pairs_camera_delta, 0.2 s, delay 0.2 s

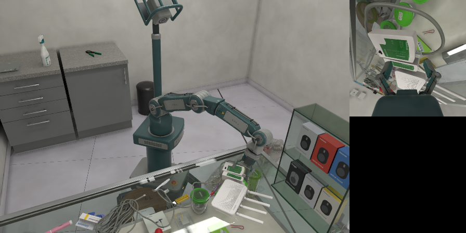R 304 252 1282, -34 81 48, 87 47 -17, 64. Base. Camera 937, 0 -85 -53

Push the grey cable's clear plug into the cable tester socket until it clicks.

position x=-1 y=+15 z=+9 rotation rx=-0.4 ry=-0.4 rz=-0.2 | base forward=+0 left=+0 turn_left=+0.0
